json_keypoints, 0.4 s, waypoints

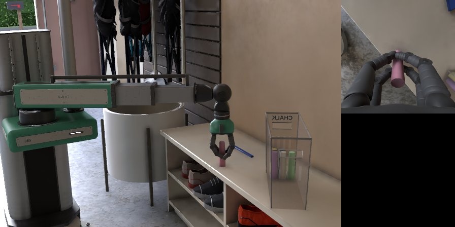R 460 618 48, 0 0 -100, 58 82 0, 0, tips 18 -9 147, 18 2 140, -18 9 147, -18 -2 141. Camera 1801 -251 632, -87 42 -25, 44 90 -3
{"arm": {"points": [460.3, 617.9, 168.0, 454.7, 609.9, 48.0, 466.3, 626.2, 48.0], "thumb": [18.4, -9.3, 147.0], "index": [18.4, 1.5, 140.0], "middle": [-18.4, 9.4, 146.6], "ring": [-18.4, -1.8, 141.4]}}

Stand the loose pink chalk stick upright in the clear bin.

{"arm": {"points": [460.3, 617.9, 263.4, 454.6, 609.7, 143.4, 466.5, 626.4, 143.5], "thumb": [18.4, -6.2, 145.8], "index": [18.4, -5.5, 136.1], "middle": [-18.4, 4.0, 144.8], "ring": [-18.4, 2.5, 139.2]}}
